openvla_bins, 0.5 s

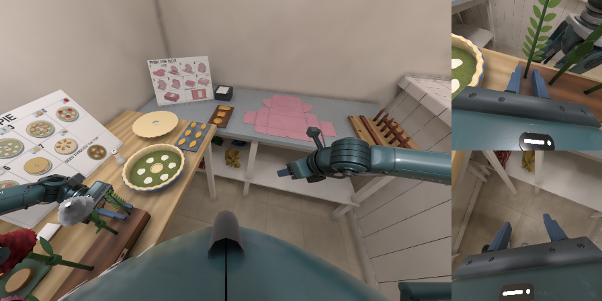R 217 66 512, -17 26 95, 94 -25 24, 66. L -311 189 471, 91 38 15, -18 71 -68, 22. Base. Head 0 46. Camera 533, 0 -70 -72

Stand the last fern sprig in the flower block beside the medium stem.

128 128 128 128 128 128 154 107 113 125 128 128 128 73 128 128 128 128 128
